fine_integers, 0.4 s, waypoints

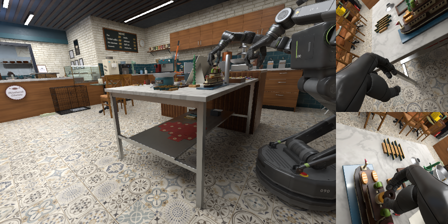R 637 -80 972, 0 0 -100, 97 26 0, 18, tips 16 27 124, 24 58 125, 6 62 126, -10 43 56, -22 42 51. L 461 230 950, 0 -1 -100, -94 34 0, 25, tips 15 -27 125, 24 -67 125, 6 -67 125, -10 -41 66, -22 -39 59. Base. Camera 782 1122 934, 18 -95 -27, -98 -18 -4
63680,-8029,97175,19099,24920,-13,1807,1561,2688,12429,2357,5818,12528,624,6173,12553,-1023,4302,5580,-2201,4184,5096,46097,23037,95031,18066,-25676,79,2540,1534,-2667,12458,2391,-6708,12520,617,-6707,12517,-1030,-4062,6559,-2174,-3893,5943,0,0,0

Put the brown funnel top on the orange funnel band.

63234,-7743,96773,19046,24851,-167,301,1504,3761,12186,2313,5591,12463,563,5460,12232,-1037,4330,5571,-2159,4183,5086,46092,23020,95044,18065,-25679,81,2543,1521,-2681,12458,2412,-6704,12550,613,-6632,12516,-1036,-4057,6533,-2152,-3903,5947,12,-6,-1
